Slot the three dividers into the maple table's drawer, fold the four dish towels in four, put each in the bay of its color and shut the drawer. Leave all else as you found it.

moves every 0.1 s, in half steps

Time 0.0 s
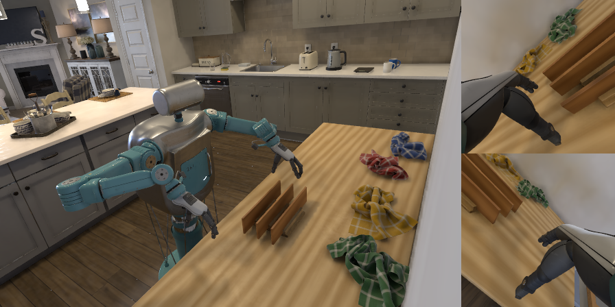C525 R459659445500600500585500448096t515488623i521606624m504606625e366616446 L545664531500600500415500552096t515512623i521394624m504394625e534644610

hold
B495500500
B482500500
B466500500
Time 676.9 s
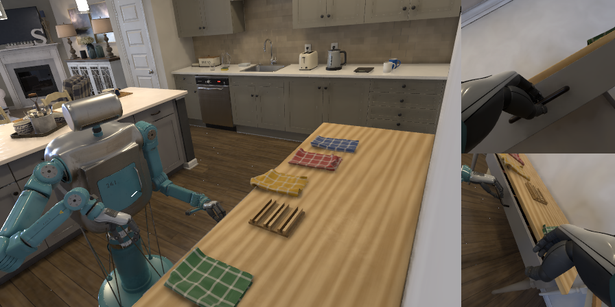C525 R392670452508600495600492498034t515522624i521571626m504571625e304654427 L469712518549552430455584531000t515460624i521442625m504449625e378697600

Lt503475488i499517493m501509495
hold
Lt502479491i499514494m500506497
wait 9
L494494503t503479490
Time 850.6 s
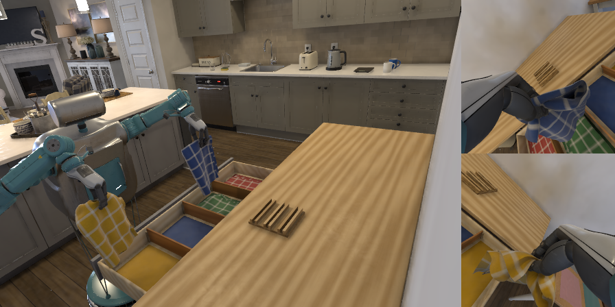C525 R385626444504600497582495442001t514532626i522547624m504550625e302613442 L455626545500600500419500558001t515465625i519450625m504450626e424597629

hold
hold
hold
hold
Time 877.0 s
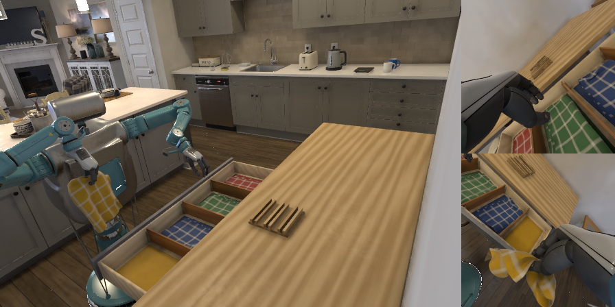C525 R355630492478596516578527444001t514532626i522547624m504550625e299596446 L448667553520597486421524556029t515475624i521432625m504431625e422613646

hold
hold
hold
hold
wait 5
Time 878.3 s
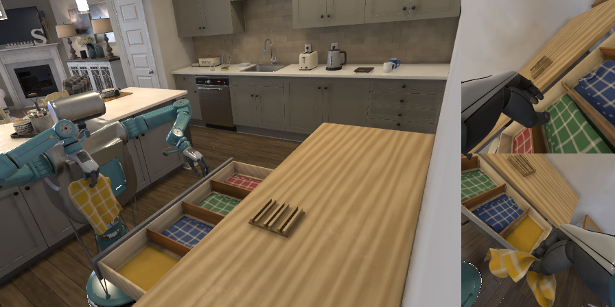C525 R354632493478596516578527444001t514532626i522547624m504550625e298597445 L448667553520597486421524556029t515475624i521432625m504431625e422613646

R502538500500500502500
R506538497
R509538494502500502500
R515536491
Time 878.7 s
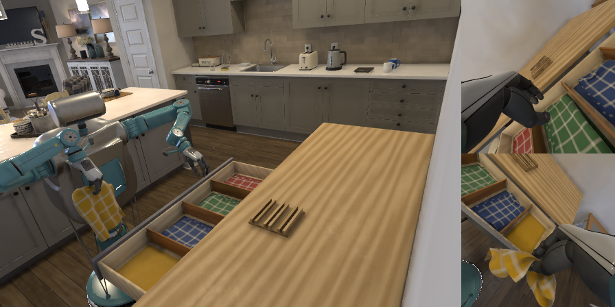C525 R355640492477596517578529444001t514532626i522547624m504550625e299601444 L448667553520597486421524556029t515475624i521432625m504431625e422613646

R520532486
R523526483500500502500
R525524483
R529522480
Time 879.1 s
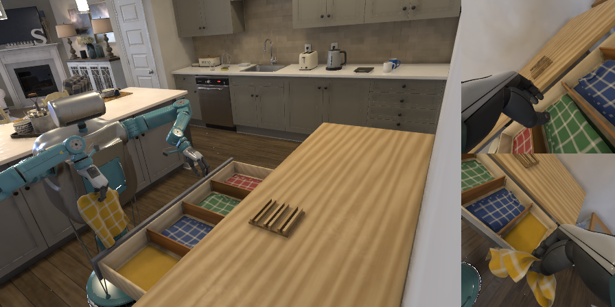C525 R361647488475595517578530445001t514532626i522547624m504550625e301605443 L448667553520597486421524556029t515475624i521432625m504431625e422613646

R528520478
R528520478
R529520480
R531520480e508506500
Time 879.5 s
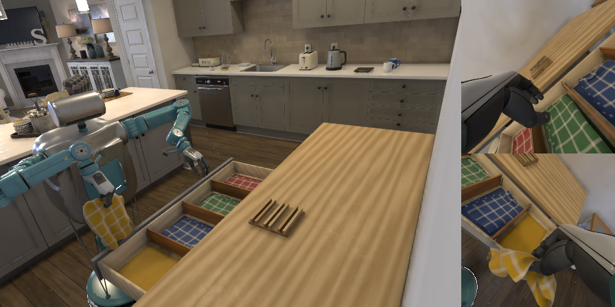C525 R367652484475595517578530445001t514532626i522547624m504550625e303608443 L448667553520597486421524556029t515475624i521432625m504431625e422613646

R531520480
R529520480
R527524481500500498500
R527526481
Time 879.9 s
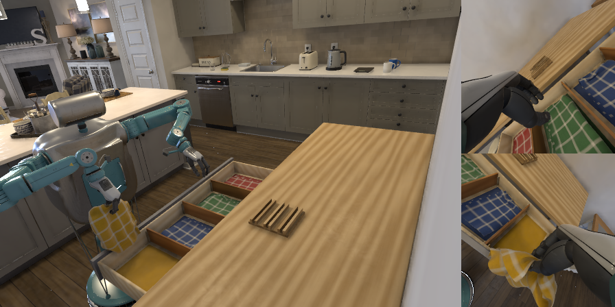C525 R373656479476596517578530445001t514532626i522547624m504550625e305610443 L448667553520597486421524556029t515475624i521432625m504431625e422613646

R525526483
R525526483
R525526483
R525528483500500498500
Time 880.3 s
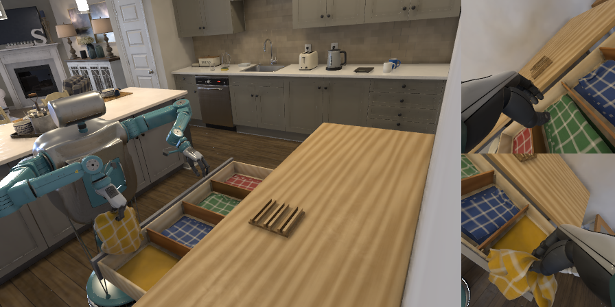C525 R379662475476596517578529445001t514532626i522547624m504550625e307614444 L448667553520597486421524556029t515475624i521432625m504431625e422613646

R525528483
R525528483498500498500
R525526483
R521524484
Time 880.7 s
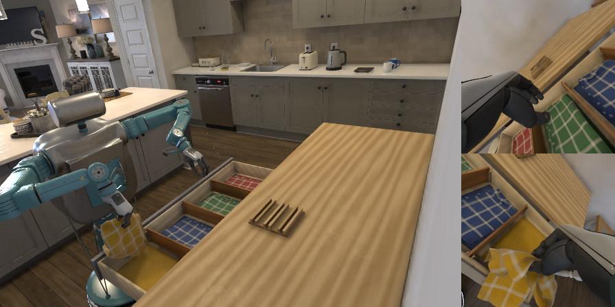C525 R384668472477596516578528444001t514532626i522547624m504550625e310617444 L448667553520597486421524556029t515475624i521432625m504431625e422613646

R516518487500500498500
R511512492
hold
hold
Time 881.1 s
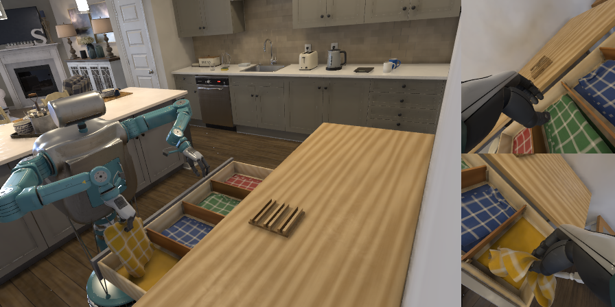C525 R386670470477596516578528444001t514532626i522547624m504550625e311618444 L448667553520597486421524556029t515475624i521432625m504431625e422613646

hold
hold
hold
hold
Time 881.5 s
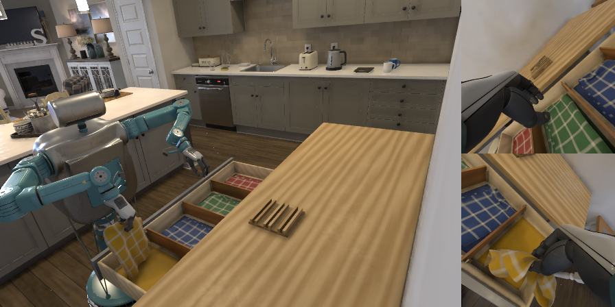C525 R386670470477596516578528444001t514532626i522547624m504550625e311618444 L448667553520597486421524556029t515475624i521432625m504431625e422613646

hold
hold
hold
hold
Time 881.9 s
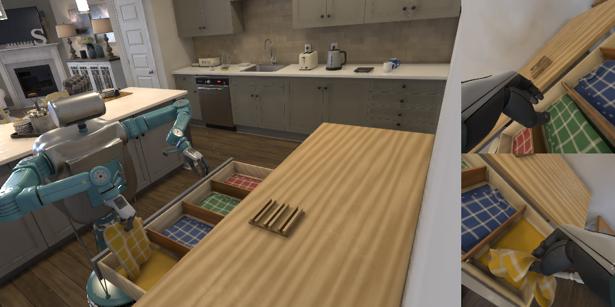C525 R386670470478596516578528444001t514532626i522547624m504550625e311618444 L448667553520597486421524556029t515475624i521432625m504431625e422613646

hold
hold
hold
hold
